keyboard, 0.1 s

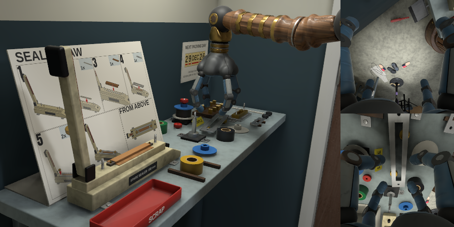R 161 288 1163, 0 100 1, 39 1 -92, 78, tips 0 -49 179, 49 0 178, 0 49 178, -49 0 178. L -304 80 396, 0 100 0, 30 0 95, 195, tips 0 110 179, 110 0 179, 0 -110 179, -110 0 179. Base. Camera 365, 1 26 96, 100 -5 0

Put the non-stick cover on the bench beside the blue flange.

R> a9 r12 s15 x20 thumb 0 3 0 index -2 0 0 middle 0 -2 0 ring 2 0 0
